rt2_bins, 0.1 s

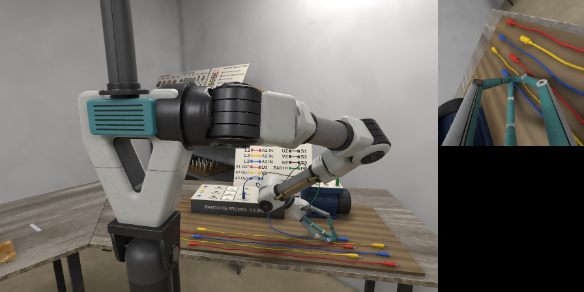R 470 -473 926, 10 -77 -63, -8 63 -78, 0, tips 0 -4 201, 5 2 201, -5 2 201. Base. Camera -462 -307 1461, 94 26 -21, 26 -97 -3

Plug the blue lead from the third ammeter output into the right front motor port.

0 128 128 139 128 128 128 248 128 128 128 127 128 128 129 127 128 128 128 128
